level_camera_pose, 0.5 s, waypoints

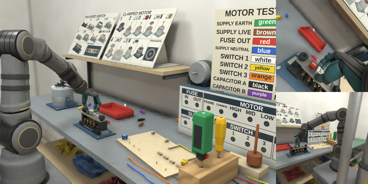R -210 354 1137, 0 100 1, 79 -1 62, 22, tips 12 22 104, 20 57 105, 6 57 105. Base. Camera 442, 0 23 97, 100 0 0
R447589534500600501579499562022t500500500i500500500m500500500 B500500500

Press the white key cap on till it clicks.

R449585535500600501579499562024t500499500i500501500m500501500
